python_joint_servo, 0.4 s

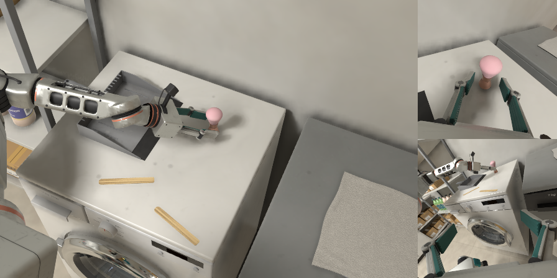R joints 48 44 -21 144 -115 67 -15, 471 -61 916, 22 92 -31, 92 -30 -24, 144. L joints -26 100 47 113 -141 45 42, 740 500 896, 84 0 -54, 0 -100 0, 63. Torso joints 125. Camera 413 -298 1952, 24 56 -79, 94 -35 3
right.servo_j([0.844, 0.777, -0.360, 2.505, -2.000, 1.168, -0.259])
right.gripper.move(0.144)
left.servo_j([-0.452, 1.745, 0.818, 1.978, -2.458, 0.786, 0.741])
left.gripper.move(0.063)
torso.move(0.125)

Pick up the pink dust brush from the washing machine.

right.servo_j([0.838, 0.776, -0.362, 2.501, -1.997, 1.165, -0.265])
left.servo_j([-0.553, 1.787, 0.872, 1.925, -2.484, 0.735, 0.796])
left.gripper.move(0.000)
torso.move(0.126)
